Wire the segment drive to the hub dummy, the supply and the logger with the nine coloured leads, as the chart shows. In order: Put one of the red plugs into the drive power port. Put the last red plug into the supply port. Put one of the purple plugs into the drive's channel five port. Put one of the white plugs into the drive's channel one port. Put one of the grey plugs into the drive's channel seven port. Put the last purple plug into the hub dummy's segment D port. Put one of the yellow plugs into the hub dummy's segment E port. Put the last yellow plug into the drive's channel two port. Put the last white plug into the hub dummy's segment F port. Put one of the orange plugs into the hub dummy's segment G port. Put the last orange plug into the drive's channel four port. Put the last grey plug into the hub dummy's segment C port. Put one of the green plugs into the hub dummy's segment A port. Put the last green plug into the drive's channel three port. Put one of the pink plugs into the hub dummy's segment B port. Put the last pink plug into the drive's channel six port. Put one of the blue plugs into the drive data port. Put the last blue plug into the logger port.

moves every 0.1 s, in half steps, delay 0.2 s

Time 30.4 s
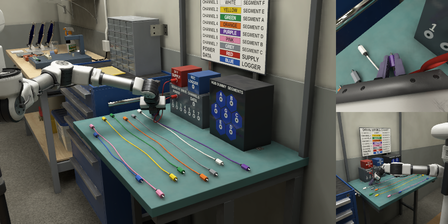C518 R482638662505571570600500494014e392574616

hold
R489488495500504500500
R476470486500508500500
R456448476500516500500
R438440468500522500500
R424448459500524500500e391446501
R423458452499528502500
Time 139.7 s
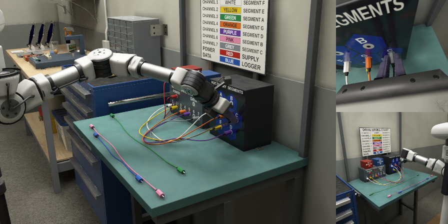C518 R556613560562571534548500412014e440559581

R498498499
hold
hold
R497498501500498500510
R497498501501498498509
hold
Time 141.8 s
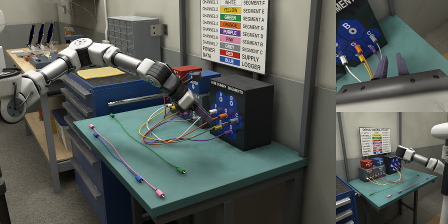C518 R532606544571570500500500400023e420552598

R466516466500538500500
R466518466500538500500e481514515
R464520465499538502500
R464520465499538502500
R466520466500538500500
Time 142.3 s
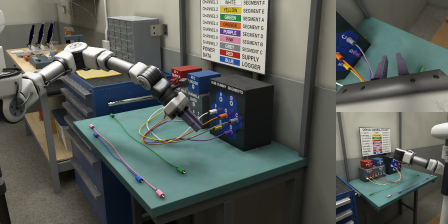C518 R523610535567571476466500406023e413556604

R465524467500538500500
R465526467500540500500
R465530467500540500500
R466534470500538500500
R469542476500534500500
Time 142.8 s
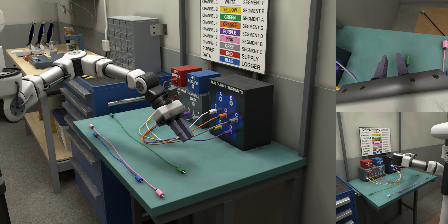C518 R513615526554571454435500424023e411565608

R473548482502530501500
R479546488502524501500
R484536492500518500500
R491520496499510502500
hold
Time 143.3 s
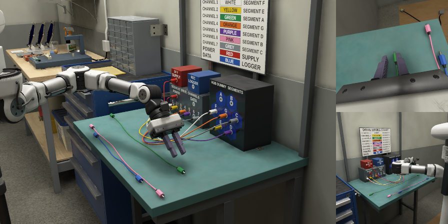C518 R506626520538571441416500446023e411579609

R500500500500500500500
hold
R501502498
R506510492
R511522486500498500500
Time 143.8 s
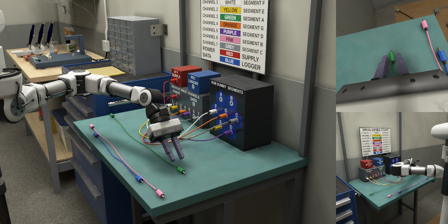C518 R504629519536571439414500450023e411582609

R511532487
R508538493500498500500
R505532498500498500500
R503522499
hold
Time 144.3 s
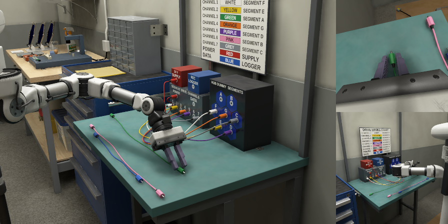C518 R507636517536571439414500448023e414586607

hold
hold
R500504500500500500477
hold
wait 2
R500504500
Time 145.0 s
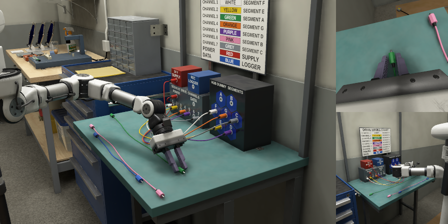C518 R507637517537570439414500448021e414586607

hold
hold
hold
R507482503502492501500
R514458507502482501500
R518432513501472498500
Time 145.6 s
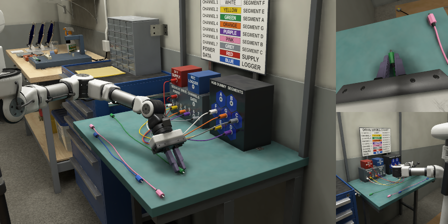C518 R507636517537571440416499446014e414585607

R518422522499466497500
R518428536498464499500
R517442544500462500500
R516454550500462500500
R513458551500462500500
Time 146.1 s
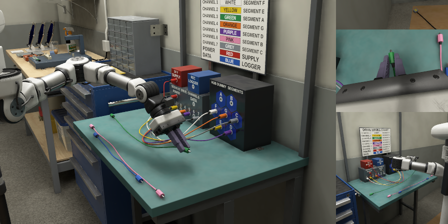C518 R511620523552571452433500426014e412570608

R513462555500460500500
R511464556500462500500
R511466556500462500500
R512466557500462500500
R514468558500462500500e495496502
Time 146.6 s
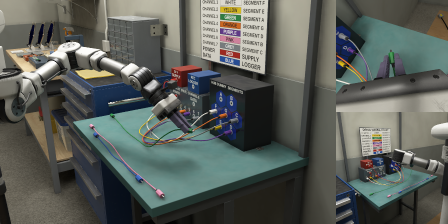C518 R515609539566571476466500406014e405554607

R513468560500460500500e497508505
R515472561500460500500
R518472560501462498500
R522474560501462498500e511488490
R527478560500462500500e520512494
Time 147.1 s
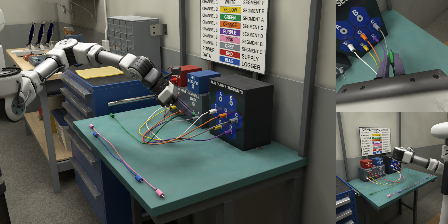C518 R519601555571571500501500400014e404551607

R533484560500462500500e532514489
R542490560500462500500
R552498558500464500500
R558506555500468500500
R552510543500476500500
